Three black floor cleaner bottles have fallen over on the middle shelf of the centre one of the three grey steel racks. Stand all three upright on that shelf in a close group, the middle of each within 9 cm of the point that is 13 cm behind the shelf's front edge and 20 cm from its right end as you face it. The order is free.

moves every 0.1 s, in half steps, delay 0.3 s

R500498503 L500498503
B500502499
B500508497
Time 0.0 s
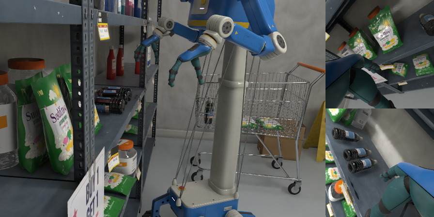C515 R478546666500600500408500460096t515488623i521606624m504606625e564513727 L523546512500600500592500540096t515512623i521394624m504394625e610515567

B500517495
B500526493
B501534490
B501541487
B501548485
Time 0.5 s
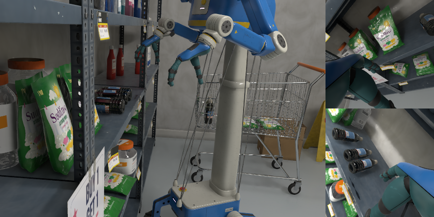C515 R479546665500600499408500461096t515488623i521606624m504606625e566513724 L522546510500600499592500539096t515512623i521394624m504394625e611515564

B501554484
B502560482
L501498498 B502564480
B502568479
B501570479
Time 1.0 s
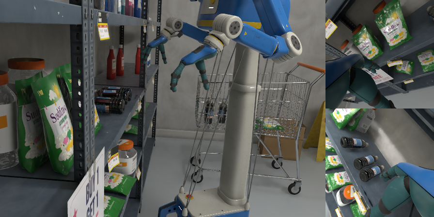C515 R491546642500600500406500466096t515488623i521606624m504606625e581513696 L525546485500600500594500534096t515512623i521394624m504394625e616515534

B502572478
B502573478
B502572478
B502569479
B502567480
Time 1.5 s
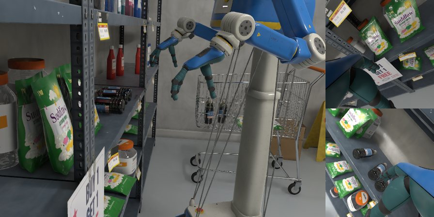C515 R503546617500600500404500473096t515488623i521606624m504606625e595513668 L526546458500600500596500527096t515512623i521394624m504394625e619515504

B501564480
B501559482
B502554484
B501547486
B501541487
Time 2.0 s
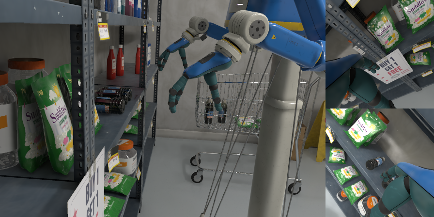C515 R514545588500600500402500481096t515488623i521606624m504606625e609513632 L524547427500600500598500519096t515512623i521394624m504394625e621515467

B501534489
B500525492
B500516495
R501500508 B500508498
hold
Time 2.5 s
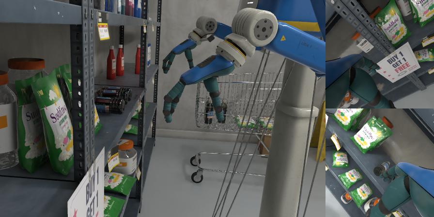C515 R519545568500600501401500485096t515488623i521606624m504606625e618513606 L521547408500600501599500515096t515512623i521394624m504394625e620515439

hold
hold
hold
hold
hold
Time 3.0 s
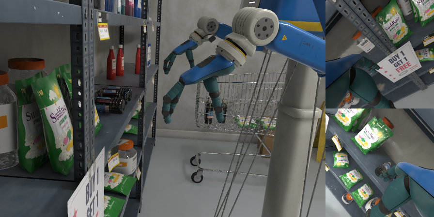C515 R519546568500600500401500486096t515488623i521606624m504606625e619513604 L521546408500600500599500514096t515512623i521394624m504394625e620515437

hold
hold
hold
hold
R500500503 L500498503
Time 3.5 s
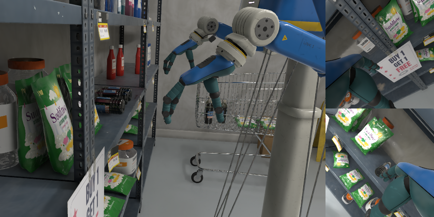C515 R519546567500600500401500486096t515488623i521606624m504606625e618513603 L521547406500600500599500514096t515512623i521394624m504394625e620515437

R500506503e500508500 L502506501e500508500
R502518501e500522500 L502518501e500522500
R502532501e500536500 L502532501e500536500
R502544501e500544500 L502542501e500544500
R502554501e503544500 L500552503e500546503
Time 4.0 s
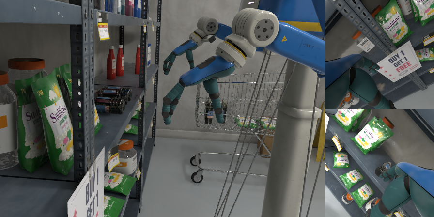C515 R519547568500600500401500486096t515488623i521606624m504606625e618514603 L521548407500600500599500514096t515512623i521394624m504394625e620516437

R502554501e503544500 L500552503e500546503
R500548503e500544500 L500546503e502544501
R500544503e500544500 L502542501e500544500
R502542501e500544500 L502542501e500544500
R502544501e500544500 L502544501e500546500
